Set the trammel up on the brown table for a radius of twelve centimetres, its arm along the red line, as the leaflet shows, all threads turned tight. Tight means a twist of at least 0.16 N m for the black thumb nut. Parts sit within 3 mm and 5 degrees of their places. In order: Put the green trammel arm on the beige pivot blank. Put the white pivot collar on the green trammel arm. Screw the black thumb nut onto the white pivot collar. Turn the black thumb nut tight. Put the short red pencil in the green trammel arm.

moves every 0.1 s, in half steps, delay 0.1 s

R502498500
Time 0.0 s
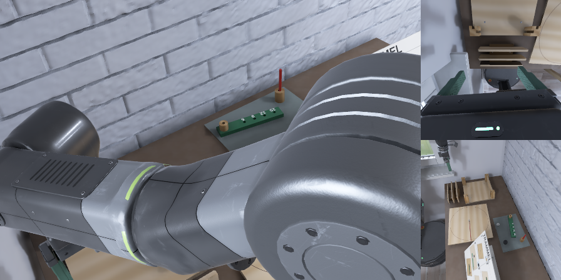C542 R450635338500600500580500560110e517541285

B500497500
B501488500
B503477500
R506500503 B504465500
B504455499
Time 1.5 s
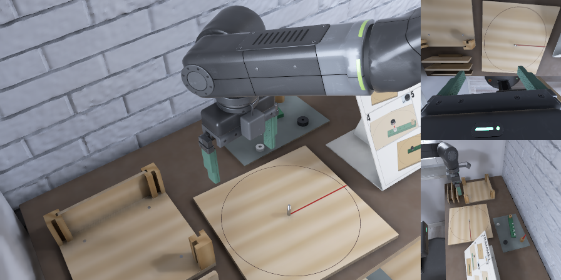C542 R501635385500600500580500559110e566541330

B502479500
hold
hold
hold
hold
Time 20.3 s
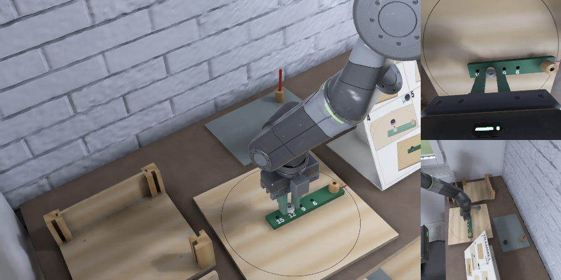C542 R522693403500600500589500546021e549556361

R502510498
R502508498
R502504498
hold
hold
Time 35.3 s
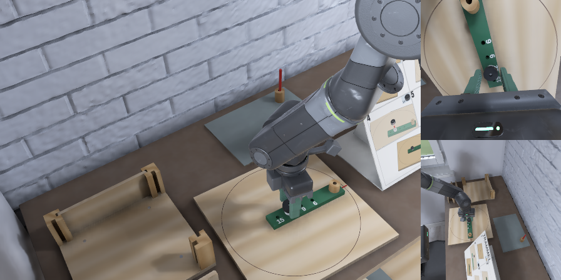C542 R522693403500600500540500408039e549556361

R502500500500390500500
R502500498500390500500
R502498498500390500500
R500498498500390500500
R500498498500390500500
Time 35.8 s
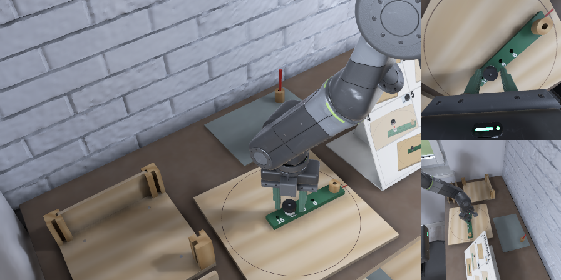C542 R522693403500600500599500488039e549556361

R502500498500390500500
R502500500500390500500
R502498500500392500500
R502498498500392500500
R502498498500390502500
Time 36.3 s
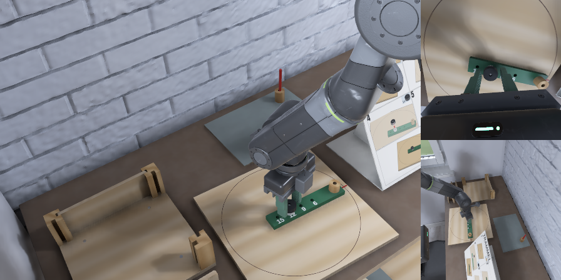C542 R522693403500600500561500579039e549556361

R500500498500390502500
R500498500502390500500
R502498500502390500500
R502498498500390500500
R502500498500390500500
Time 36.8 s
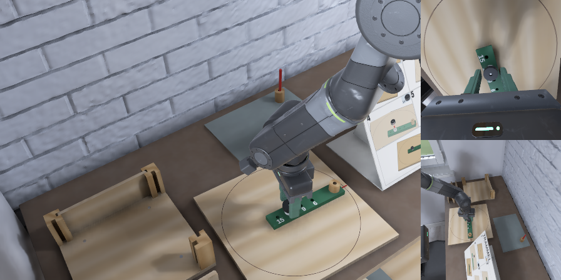C542 R522693403500600500463500593039e550556361

R500500498500390500500
R502498498500390500500
R502498500500392500500
R502498500502396500500
R502500498502416500500
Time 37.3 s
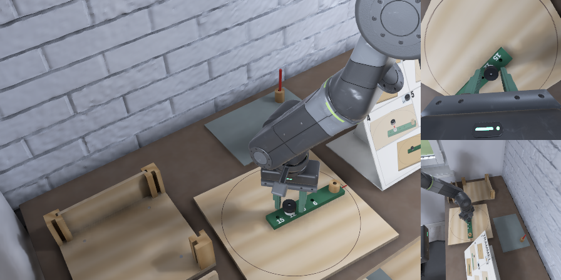C542 R522693403500600500401500516039e549556361

R500498498500442500461
R500498500500470500500
R502500500500490500500
R502500498
hold
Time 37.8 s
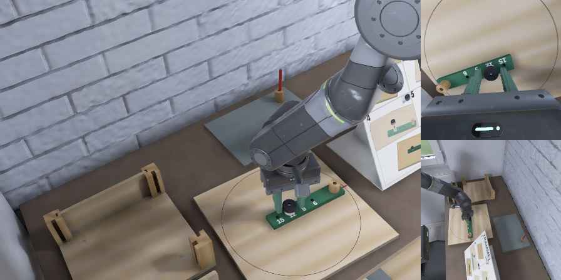C542 R522693403500600500402500478033e549556361

hold
R502498498500506502500
R502498498500534502500
R502498498500568500500
R502498498500592500500
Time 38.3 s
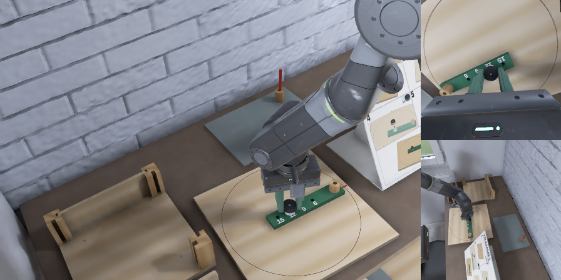C542 R522693403500600500400500496029e549556361

R502498498500604500500
R500498498500608500500
R500498498500610500500
R500498498500610500500
R500498498500610500500
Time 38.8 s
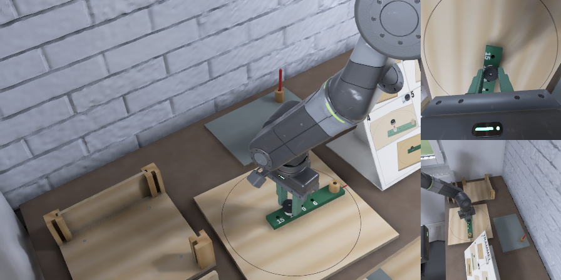C542 R522693403500600500442500582029e549556361

R500498498500610500500
R500498498500610500500
R500498498500610500500
R500498500500610500500
R500498500500608500500
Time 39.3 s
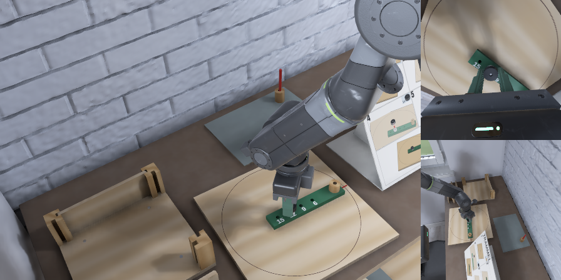C542 R522693403500600500541500591029e549556361

R500498500500608500500
R500498500500610500500
R500498500500610500500
R500498500502610500500
R502498500500610500500
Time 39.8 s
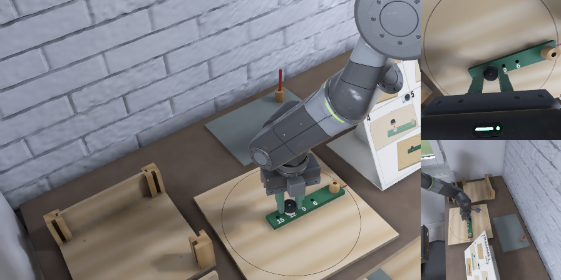C542 R522693403500600500598500522029e549556361

R502498500500610500500
R502498500500610500500
R502498500500610500500
R502498500500610500500
R502498498500610500500
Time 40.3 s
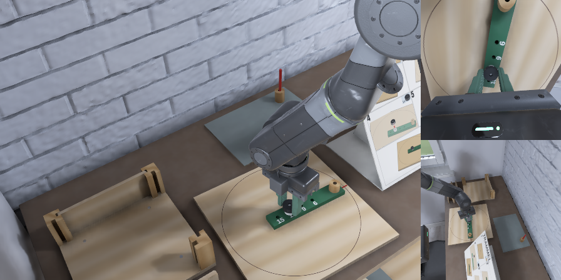C542 R522693403500600500568500427029e549556361

R502498498500606500500
R502498498500584500500
R502498498500558500510
R502498498500530500500
R502498498500510500500
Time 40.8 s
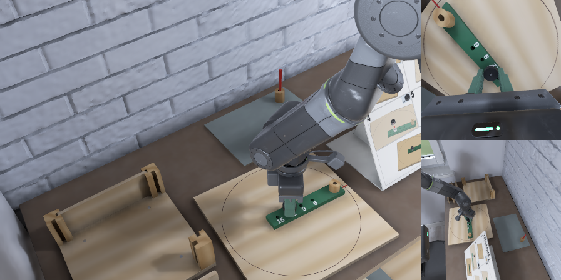C542 R522693403500600500488500401029e549556361

hold
hold
hold
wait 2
R502498500500466500500
R502498500500428500500
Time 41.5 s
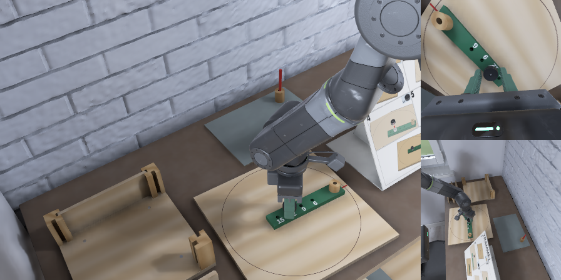C542 R522693403500600500490500401039e549556361

R502498498500406500500
R502500498500396500500
R502500498500392500500
R502498500500392500500
R500498500500390500500
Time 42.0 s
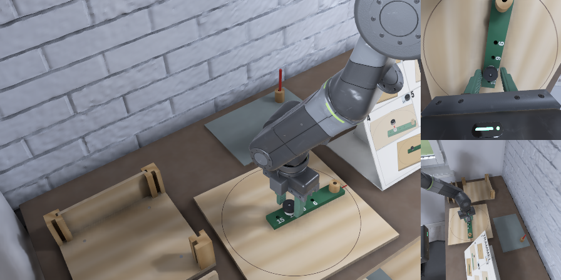C542 R522693403500600500573500432039e549556361

R500498498500390500500
R502498498500390500500
R502498498500390500500
R502500500500390500500
R502500498500390500500
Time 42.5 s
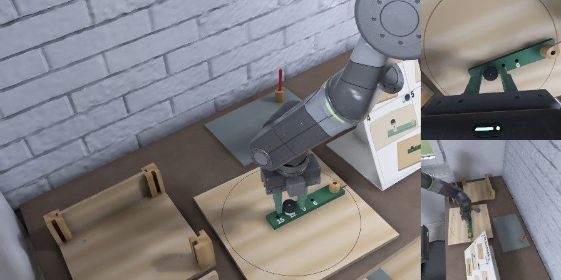C542 R522693403500600500598500519039e549556361

R502498498500392500500
R500498498500392500500
R500498500500390500500
R502498500500390500500
R502498498500390500500
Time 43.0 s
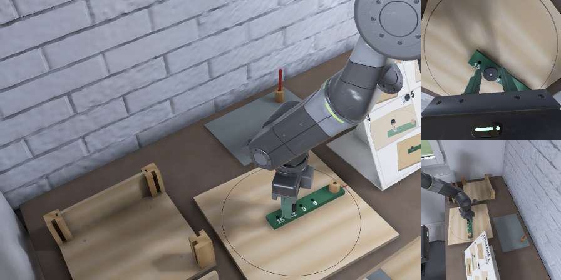C542 R522693403500600500534500594039e549556361

R502500498500390500500
R502500498500390500500
R502498500500390500500
R500498500500390502500
R500498498500392502500
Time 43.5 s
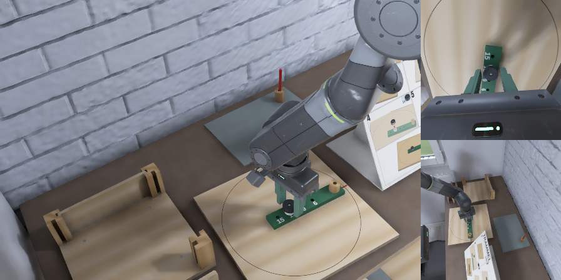C542 R522693403501600500436500577039e549556361

R502498498500392500500
R502498498502394500500
R502500500502414500500
R502500498500442500461
R500498498500470500500
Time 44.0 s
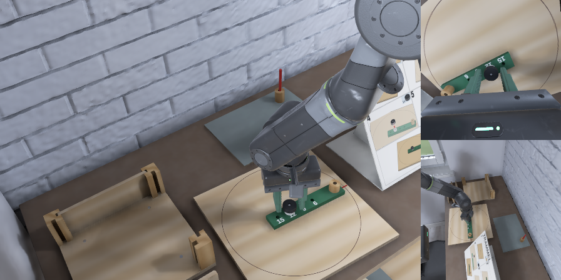C542 R522693403500600500401500487039e549556361

hold
hold
hold
hold
R502500500500506500500
R502500500500534500500
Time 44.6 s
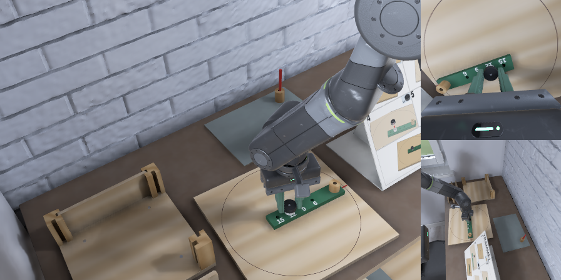C542 R522693403500600500402500479029e549556361

R502500500500568500500
R502500498500592500500
R502500498500604500500
R502500498500608500500
R502500498500610500500
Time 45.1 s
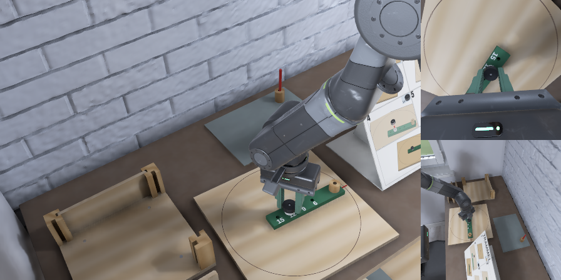C542 R522693403500600500414500551029e549556361

R502500498500610500500
R502500498500610500500
R502500500500610500500
R502500500500610500500
R502500500500610500500
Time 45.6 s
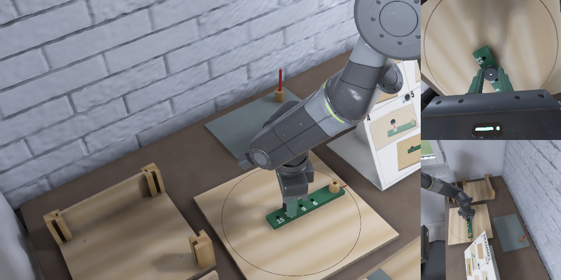C542 R522693403500600500501500600029e549556361

R502500498500610500500
R502500498500610500500
R502500498500608500500
R502500498500610500500
R502500500500610500500
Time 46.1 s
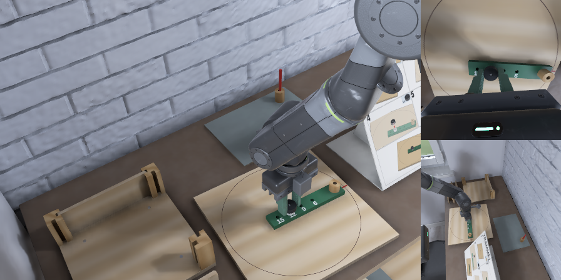C542 R522693403500600500586500551029e549556361

R502500500500610500500
R502500498500610500500
R502500498500610500500
R502500498500610500500
R502500500500610500500
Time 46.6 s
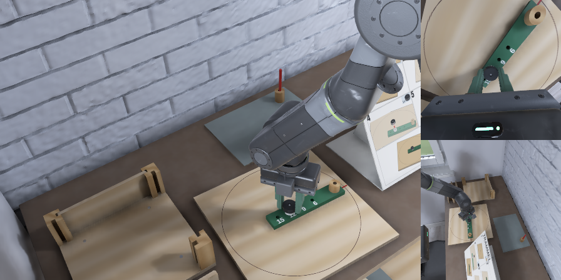C542 R522693403500600500592500460029e549556361

R502500500500610500500
R502500500500610500500
R502500498500604500500
R502500498500584500500
R502500498500558500510
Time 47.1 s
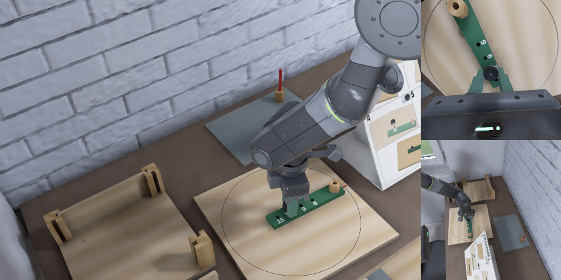C542 R522693403500600500514500401029e549556361

R502500498500530500500
R502500500500510500500
hold
hold
R500498498
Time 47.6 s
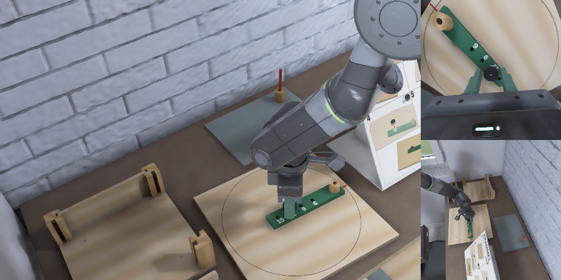C542 R522693403500600500486500401039e549556361

hold
hold
hold
R502498498500466500500
R502498498500430500500
R502498500500408500500
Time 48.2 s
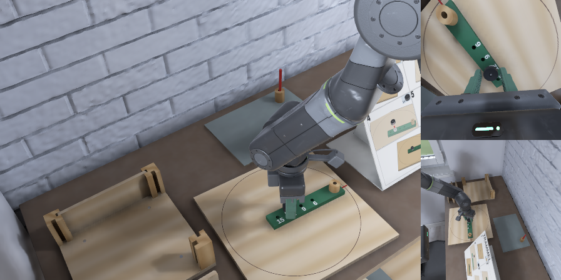C542 R522693403500600500504500400039e549556361

R502498500500396500500
R502500498500390500500
R502500498500390500500
R502498498500390500500
R500498500500390500500
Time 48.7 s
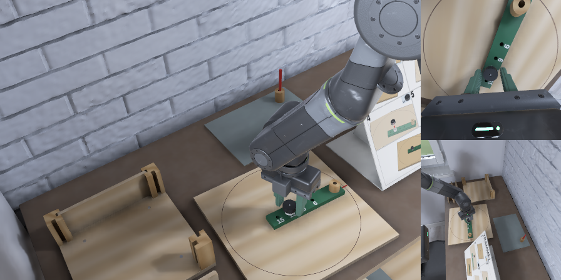C542 R522693403500600500586500449039e549556361

R500498498500390500500
R502500498500392500500
R502498498500392500500
R502498500500390500500
R500498500500390500500
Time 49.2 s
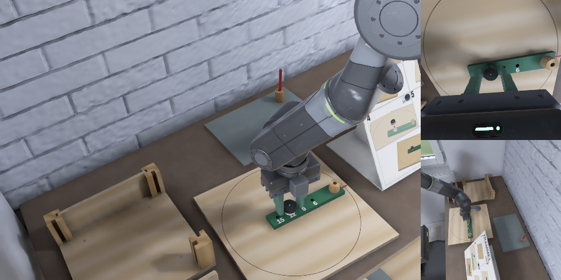C542 R522693403500600500592500538039e549556361

R502500498500390500500
R502500498500390500500
R502498498500390500500
R500498500500390500500
R500498500500392500500
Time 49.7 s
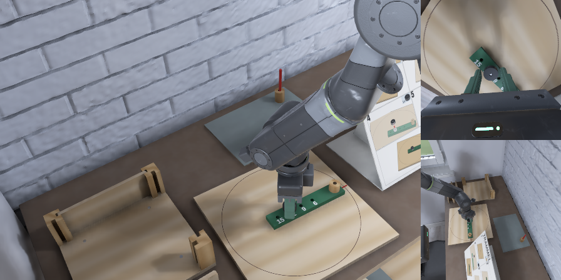C542 R522693403500600500503500600039e549556361

R502500498500392500500
R502498498500390500500
R502498498500390502500
R502498498500390502500
R502500500502390500500
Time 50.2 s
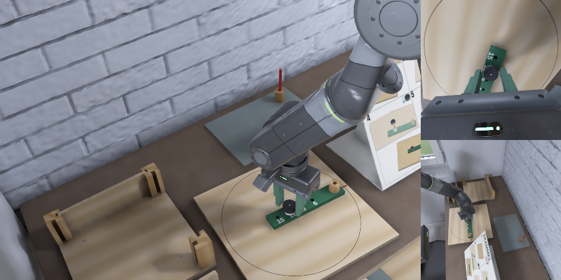C542 R522693403500600499416500554039e549556361

R500500500502394500500
R500498498500416500500
R502498498500442500461
R502498498500470500500
hold
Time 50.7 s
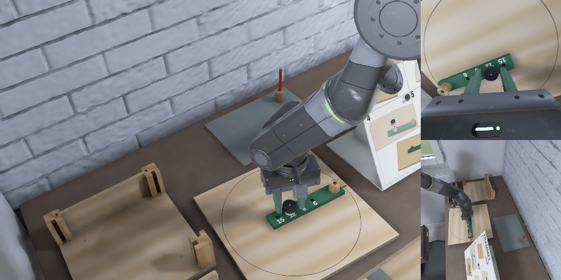C542 R522693403500600500402500480039e549556361

hold
hold
hold
R502498500500506500500
R502498500500534502500
R502500500500568502500
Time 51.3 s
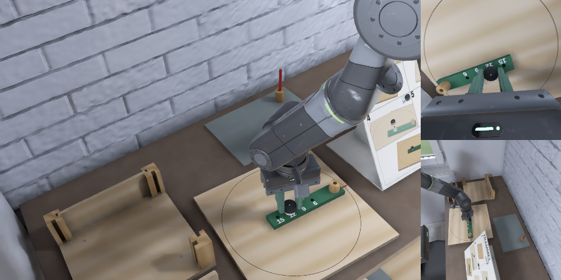C542 R522693403500600500402500480028e549556361

R502500500500592500500
R502500500500604500500
R502500500500608500500
R502500500500610500500
R502500500500610500500
